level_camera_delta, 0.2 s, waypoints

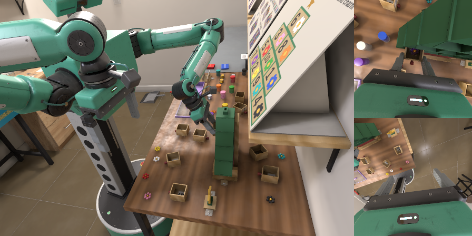R -174 297 387, 0 100 0, -42 0 -91, 110. L 68 589 706, 49 86 -12, -25 1 -97, 47. Base. Camera 697, -9 59 80, 99 14 0

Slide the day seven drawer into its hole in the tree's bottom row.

R500500500500500500500 L505500499499500499490 B500500500
